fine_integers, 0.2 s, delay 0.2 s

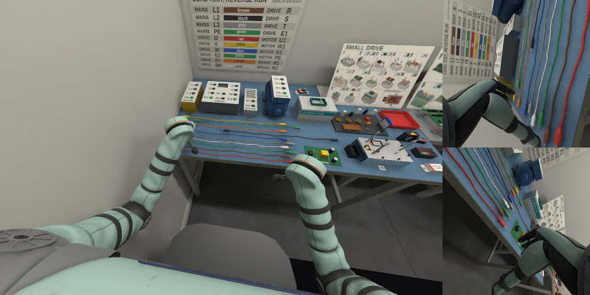R 390 -256 77, -12 -42 -90, 96 -27 0, 61, tips 13 -10 103, 13 89 104, 5 36 63. L 511 234 92, 14 48 -86, -96 27 0, 61, tips 13 10 103, 13 -89 104, 5 -36 63. Base. Head 8 49. Camera 120 12 584, 57 10 -82, 15 -99 -1
38997,-25579,7697,22519,17098,-5119,6058,1279,-1048,10326,1325,8897,10389,533,3643,6278,51098,23387,9201,-16286,21392,4362,6050,1281,1049,10326,1324,-8890,10392,535,-3632,6265,0,0,0,1477,8533

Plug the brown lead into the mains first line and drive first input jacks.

38819,-25471,7805,22504,17080,-5119,6063,1258,-1031,10331,1352,8900,10426,537,3635,6257,50934,23469,9232,-16263,21346,4366,6115,1272,1035,10331,1352,-8906,10423,537,-3631,6253,2869,-2829,969,1477,8533
